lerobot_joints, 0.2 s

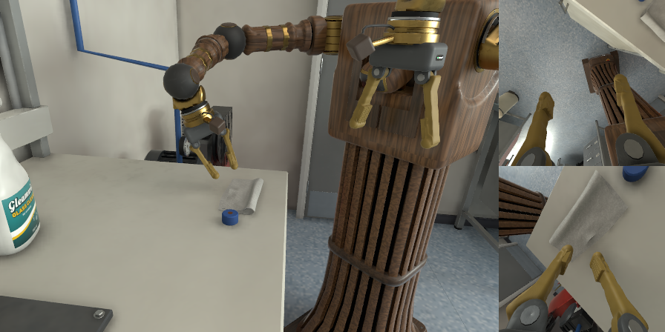R joints 87 29 78 70 -65 -84 -32, 499 -154 938, -35 22 -91, 86 -31 -40, 31. L joints 152 14 21 111 -30 -49 34, 429 186 1102, 0 0 -100, 0 -100 0, 100. Torso joints 458. Camera 889 425 1230, -58 -72 -38, -79 62 3
{"right_j1.pos": 87.2, "right_j2.pos": 29.0, "right_j3.pos": 78.0, "right_j4.pos": 70.5, "right_j5.pos": -65.1, "right_j6.pos": -83.5, "right_j7.pos": -31.9, "right_grip.pos": 31, "left_j1.pos": 151.6, "left_j2.pos": 14.0, "left_j3.pos": 21.3, "left_j4.pos": 111.0, "left_j5.pos": -29.8, "left_j6.pos": -49.0, "left_j7.pos": 33.5, "left_grip.pos": 100, "t1.pos": 458.3}

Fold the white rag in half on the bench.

{"right_j1.pos": 89.1, "right_j2.pos": 31.0, "right_j3.pos": 76.7, "right_j4.pos": 78.2, "right_j5.pos": -69.0, "right_j6.pos": -82.0, "right_j7.pos": -38.0, "right_grip.pos": 33, "left_j1.pos": 151.6, "left_j2.pos": 14.0, "left_j3.pos": 21.2, "left_j4.pos": 111.0, "left_j5.pos": -29.8, "left_j6.pos": -49.0, "left_j7.pos": 33.5, "left_grip.pos": 100, "t1.pos": 458.3}
